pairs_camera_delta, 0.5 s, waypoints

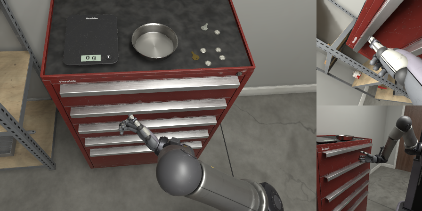R -111 91 791, -91 9 -40, -33 -74 59, 0, tips 54 81 67, 19 68 88, 4 71 93, -11 66 89. Camera 1630, 7 -49 -87

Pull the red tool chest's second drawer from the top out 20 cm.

position x=+4 y=+1 z=+55 rotation rx=-29.7 ry=-3.0 rz=+28.3 thumb thumb_x=+0 thumb_y=+0 thumb_z=+0 index index_x=+0 index_y=+0 index_z=+1 middle middle_x=+0 middle_y=+0 middle_z=+0 ring ring_x=+0 ring_y=+0 ring_z=+0
